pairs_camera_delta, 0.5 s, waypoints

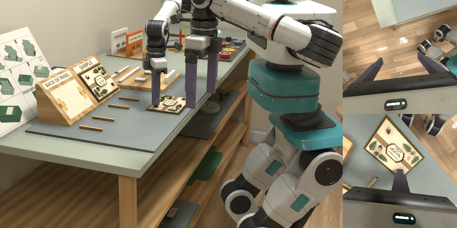R -56 -45 1756, -2 93 36, 28 35 -90, 0. L 79 -48 1299, -2 93 35, 44 -31 84, 126. Base. Camera 626, 2 -93 -36

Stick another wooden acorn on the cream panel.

R: position x=+0 y=+8 z=+3 | base forward=+0 left=+0 turn_left=+0.0
